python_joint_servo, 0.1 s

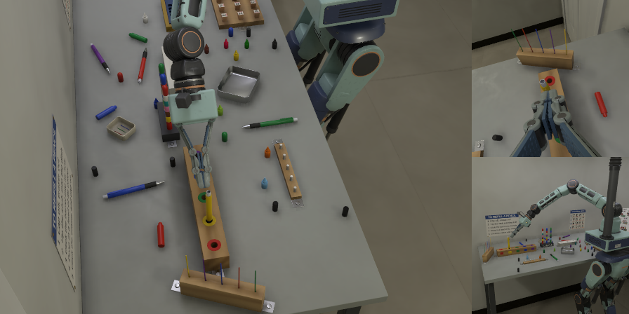R joints -15 63 41 79 6 18 -65, 493 575 936, 3 71 -71, 100 -5 0, 0. Torso joints 397. Base. Camera 617 1355 1921, -16 -63 -76, -97 24 0
arm.servo_j([-0.266, 1.092, 0.714, 1.385, 0.110, 0.319, -1.127])
arm.gripper.move(0.000)
torso.move(0.397)
base.move(0.000, 0.000, 0.000)

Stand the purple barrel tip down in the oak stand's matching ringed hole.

arm.servo_j([-0.249, 1.060, 0.714, 1.413, 0.111, 0.328, -1.122])
base.move(0.000, 0.000, -0.001)
